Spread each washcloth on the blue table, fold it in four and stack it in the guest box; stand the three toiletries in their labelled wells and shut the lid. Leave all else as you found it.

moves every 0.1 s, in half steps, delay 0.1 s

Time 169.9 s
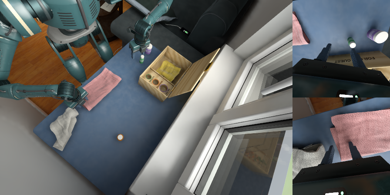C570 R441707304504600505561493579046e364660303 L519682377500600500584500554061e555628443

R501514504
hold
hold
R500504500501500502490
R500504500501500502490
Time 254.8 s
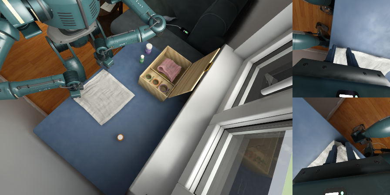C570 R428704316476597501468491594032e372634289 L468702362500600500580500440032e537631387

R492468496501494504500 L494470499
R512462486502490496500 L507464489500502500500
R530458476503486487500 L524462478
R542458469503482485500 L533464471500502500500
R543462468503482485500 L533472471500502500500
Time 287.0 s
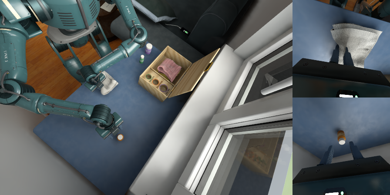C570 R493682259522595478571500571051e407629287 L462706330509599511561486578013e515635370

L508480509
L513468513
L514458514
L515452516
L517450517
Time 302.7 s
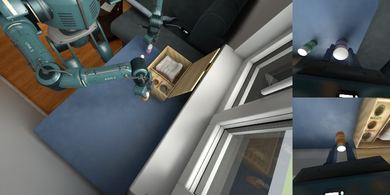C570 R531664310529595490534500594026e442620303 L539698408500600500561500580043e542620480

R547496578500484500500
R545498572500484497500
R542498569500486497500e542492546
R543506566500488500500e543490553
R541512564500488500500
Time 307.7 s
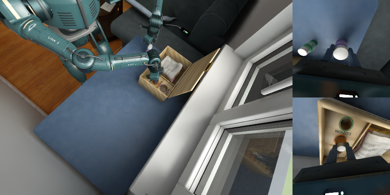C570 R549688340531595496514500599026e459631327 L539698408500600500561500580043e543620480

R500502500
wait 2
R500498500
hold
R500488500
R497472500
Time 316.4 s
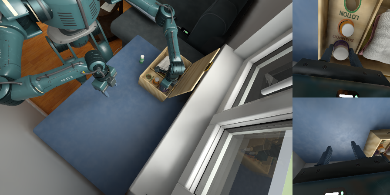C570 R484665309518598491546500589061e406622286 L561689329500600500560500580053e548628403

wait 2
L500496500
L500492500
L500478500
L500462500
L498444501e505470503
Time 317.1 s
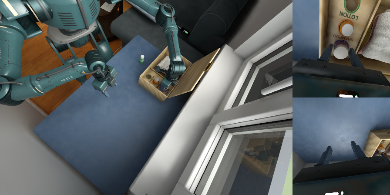C570 R484665309518598491546500589061e406622286 L561685329500600500560500580053e549626404

L500436503e505464503
L500442503
L495454504
L492470512
L486484524500500500497
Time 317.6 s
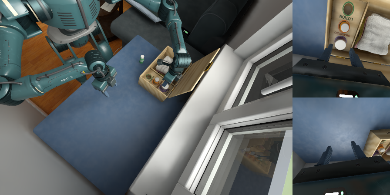C570 R484665309518598491546500589061e406622286 L560671330500600500561500580053e550620405

L478492543
L470494558
L463496569
L459496574501500502496e516498571
L458498575e513494574
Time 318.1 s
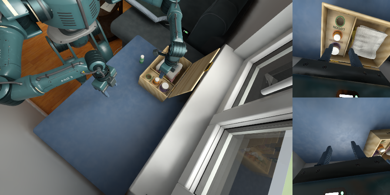C570 R484665309518598491546500589061e406622286 L553669344501600500561500580046e555620422

L458498575
L455502575
L453506576501500502496
L452512577
L453514576
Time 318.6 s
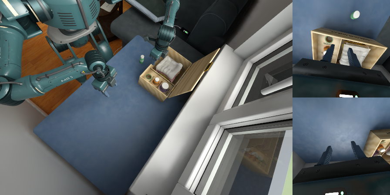C570 R484665309518598491546500589061e406622286 L541670365501600500561500579042e556620440

L457518568
L460524558500500503497
L467536545
L474546534
L479550525
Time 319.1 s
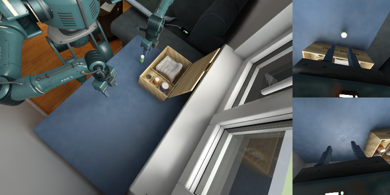C570 R484665309518598491546500589061e406622286 L531677380500600500561501580039e554623453

L484544518e496508511
L490528510e498500504
hold
hold
hold
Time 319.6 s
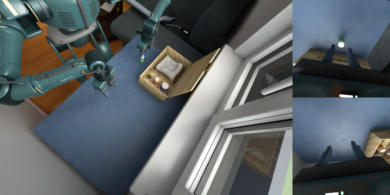C570 R484665309518598491546500589061e406622286 L528685384499600500561500580039e554624454

L500508500
L500518500
L501526502
L501530502
L500532500
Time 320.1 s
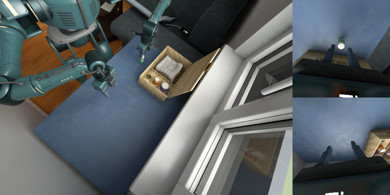C570 R484665309518598491546500589061e406622286 L528690384499600500561500580039e554625454

L498532501
L500524500
L501516502
L500508500
hold
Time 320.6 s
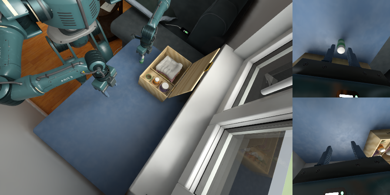C570 R484665309518598490546500589061e406622286 L528695384499600500561500580039e553628454

L500500500
L500500500500500500496
hold
L500500500500500500496
hold
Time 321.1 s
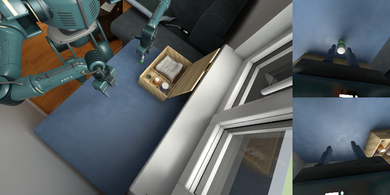C570 R484665309518598491546500589061e406622286 L528695384499600500561500580031e553628454

L500500500500500500496
hold
L500500500500500500496
hold
L500500500500500500496
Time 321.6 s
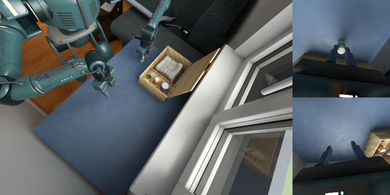C570 R484665309518598491546500589061e406622286 L528695384499600500561500580022e553628454

hold
L500500500500500500496
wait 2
L500482497
L501462494
L502446493
L501438489
L500426477
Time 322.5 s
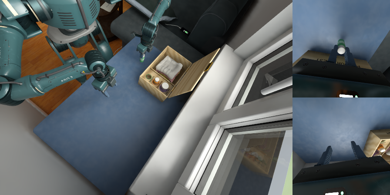C570 R484665309518598490546500589061e406622286 L528687383499600500561501580022e554625453

L500420464
L501422450e511472447
L504430441
L509446428
L514462422
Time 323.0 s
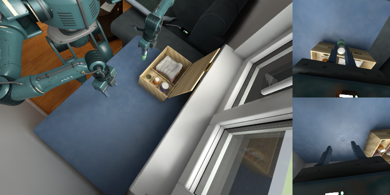C570 R484665309518598490546500589061e406622286 L528667371499600500561500580022e556618438

L520478422
L525486426499500498500
L529498438
L530510451
L525520464
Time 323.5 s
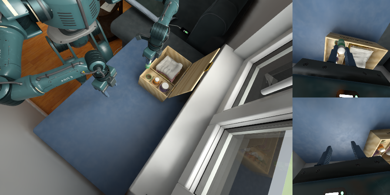C570 R484665309518598490546500589061e406622286 L535663352499600500561500579022e555618423

L520524474
L512528486
L503534495e500504500
L500538500e500506500
L500538500e500516503
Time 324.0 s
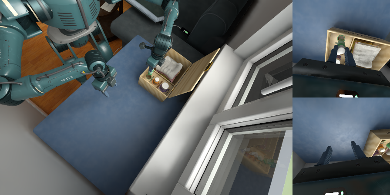C570 R484665309518598490546500589061e406622286 L538670347500600500561500579022e555620420

L500534500
L500526500
L498516501
hold
hold
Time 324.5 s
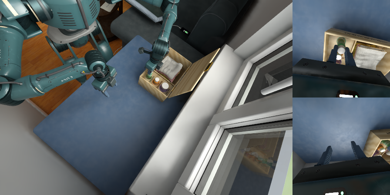C570 R484665309518598491546500589061e406622286 L538677347500600500561500579022e555623421

hold
L500508500
L500518500
L500522500
L500520500
hold
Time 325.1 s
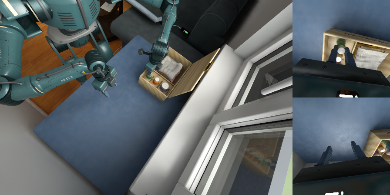C570 R484665309518598491546500589061e406622286 L538681347500600500561500580022e554625421

L500504500
hold
hold
L500508500
L500518500
L500522500
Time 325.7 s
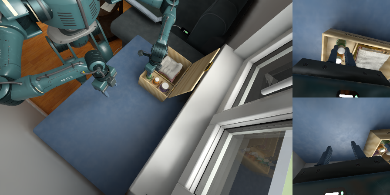C570 R484665309518598490546500589061e406622286 L538684347500600500561500580022e554626421

L500520500
L500512500
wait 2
L500500500
L500500500500500500513
hold
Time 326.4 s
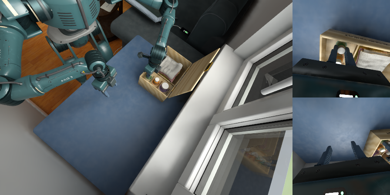C570 R484665309518598491546500589061e406622286 L538686347500600500561500580022e554627421

hold
hold
L500498500
L500484500
L500468500
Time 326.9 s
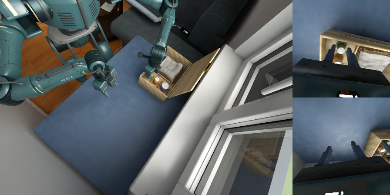C570 R484665309518598491546500589061e406622286 L538686347500600500561500580035e554627421

L501454502
L501450502
L500468500
L500488500
hold
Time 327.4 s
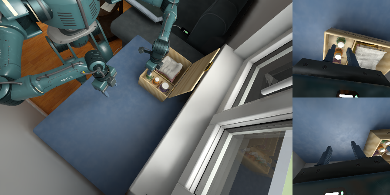C570 R484665309518598490546500589061e406622286 L538676347500600500561500579035e555624421

hold
L516476500497500497508e502482506
L530450502495500491516e504468512
L538434503494500489500
L538432503492500491512
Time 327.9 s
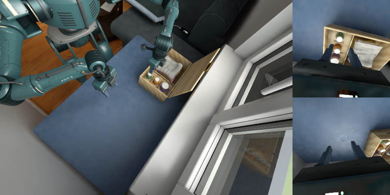C570 R484665309518598491546500589061e406622286 L543668347505600497561500579051e555619423

L542430502491500489500
L545432502491500489506
L548436500491500489500
L550436498493498488507
L553438499493500488500
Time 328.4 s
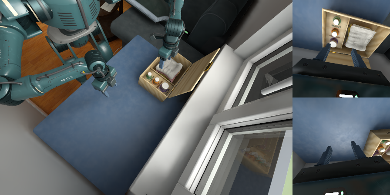C570 R484665309518598490546500589061e406622286 L555649348515598489560500580073e556612427

L557438498491500489506
L560440495490500488500
L559444494493500488506e497474503
L560450488493500488500
L560458482492500491500
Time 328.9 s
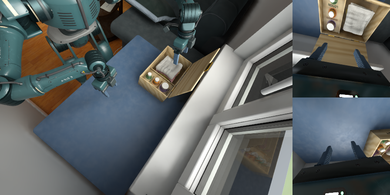C570 R484665309518598490546500589061e406622286 L571634346525595481561500580084e555606428

L567464474492500491500
L572470468494500492500
L577474461495500491500
L577476459495500491500
L565480463495500494500
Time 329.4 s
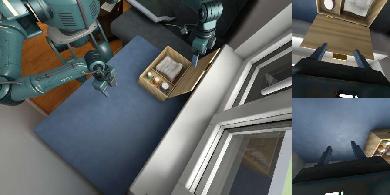C570 R484665309518598490546500589061e406622286 L590626337531592476561500579084e553602417

L553486470495500494500
L530492483
L511498494
hold
hold
L503508497500500500497
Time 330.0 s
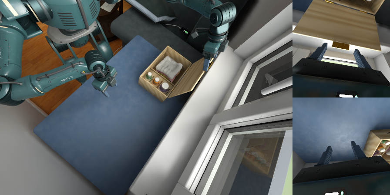C570 R484665309518598490546500589061e406622286 L598624333534591474561500579084e551601411

L508514494500500500496
L511520491500500500497
L511522491500500500496
L509518492500500500496
L505514493e499498493
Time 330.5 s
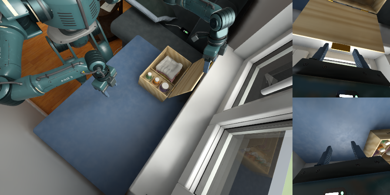C570 R484665309518598490546500589061e406622286 L600628331533591474561500579075e550603409

L503508497
R500500500
hold
L500500500500500500496
hold
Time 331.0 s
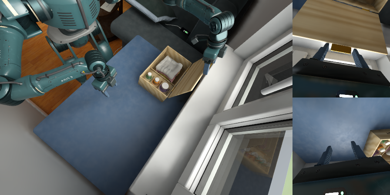C570 R484665309518598491546500589061e406622286 L600629331534591474561500579071e550603409

L500500500500500500496
hold
L500500500500500500496
hold
L500500500500500500496
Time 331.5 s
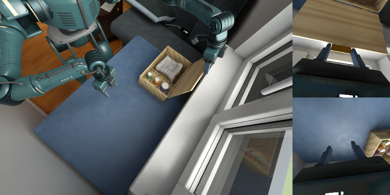C570 R484665309518598490546500589061e406622286 L600629331534591474561500579063e550603409

hold
L500500500500500500496
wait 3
L495498504
L488496510
L481494515
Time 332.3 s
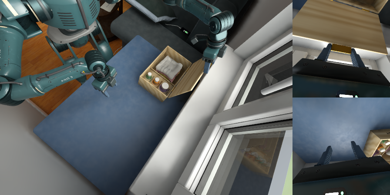C570 R484665309518598491546500589061e406622286 L599629331534590474560500580060e551603411

L475494517
L474494519
L474496519
L484498513
hold
